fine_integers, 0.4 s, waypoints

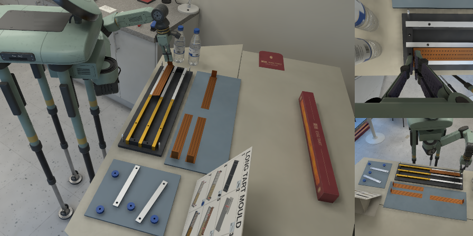R 525 240 100, 21 -7 -98, -26 -96 1, 2. Base. Camera 509 -1084 933, 5 72 -69, 100 -1 5
52498,23952,10017,30524,-4049,3381,205,0,0,0

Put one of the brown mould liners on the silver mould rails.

52431,23910,9191,30496,-4039,3384,13,-25,-25,-2
